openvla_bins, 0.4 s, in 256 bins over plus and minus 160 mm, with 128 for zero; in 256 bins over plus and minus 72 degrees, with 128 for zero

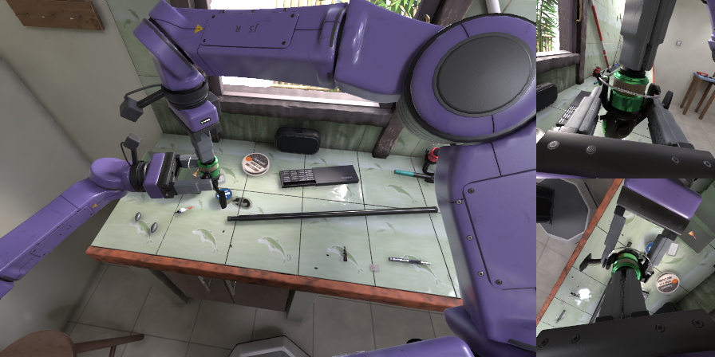R -129 -52 486, 0 63 77, -63 -60 49, 6. L -134 -14 533, 100 -7 5, 8 76 -64, 62. Base. Head -9 50. Camera 657, 0 -64 -77

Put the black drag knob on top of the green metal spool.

128 129 130 128 128 128 16 128 128 128 128 128 128 141 128 128 128 128 128
